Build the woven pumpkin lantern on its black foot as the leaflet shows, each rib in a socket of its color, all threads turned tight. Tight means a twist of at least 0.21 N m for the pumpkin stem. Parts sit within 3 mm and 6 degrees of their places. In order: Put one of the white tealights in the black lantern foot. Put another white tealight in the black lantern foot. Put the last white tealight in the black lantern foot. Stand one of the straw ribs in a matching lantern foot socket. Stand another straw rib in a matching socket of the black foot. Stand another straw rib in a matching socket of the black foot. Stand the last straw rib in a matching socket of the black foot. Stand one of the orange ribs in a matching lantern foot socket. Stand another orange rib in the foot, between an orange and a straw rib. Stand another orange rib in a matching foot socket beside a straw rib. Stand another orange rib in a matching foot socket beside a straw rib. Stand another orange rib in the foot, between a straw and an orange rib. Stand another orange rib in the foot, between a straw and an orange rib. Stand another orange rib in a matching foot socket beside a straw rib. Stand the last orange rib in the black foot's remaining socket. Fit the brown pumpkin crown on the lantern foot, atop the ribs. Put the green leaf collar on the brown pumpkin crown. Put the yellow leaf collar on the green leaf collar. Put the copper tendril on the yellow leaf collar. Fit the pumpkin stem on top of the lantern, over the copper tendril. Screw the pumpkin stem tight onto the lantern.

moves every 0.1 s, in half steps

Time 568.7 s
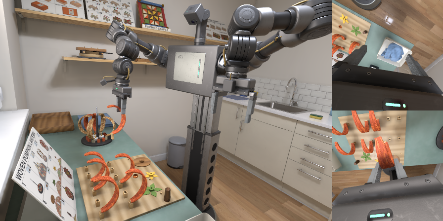C514 R450564467497600498438500578036e432468521 L555541396500600500570500429110e613460406

R413502617504458498500
R414504616503458500500e440482606
R416504614503458500500e446484610
R421502611501458498500e447500616
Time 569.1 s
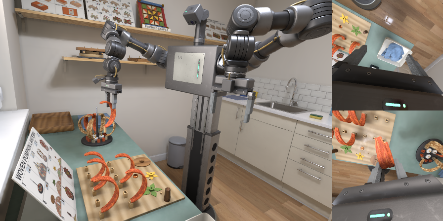C514 R429565493499600499415499553036e418464543 L554541396500600500570500429110e613460406

R420502612501458498500e448518622
R417504613503460500500e455526622
R418504611503460500500e467526617
R427502600503462500500
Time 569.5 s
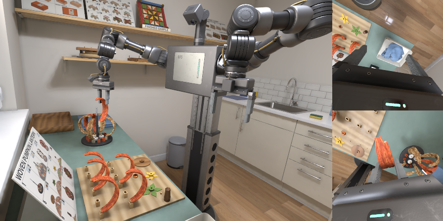C514 R415565513500600500405500531036e408469568 L554541396500600500570500429110e613460406

R444500578500470500500
R462500552500480500500
R481500528
hold
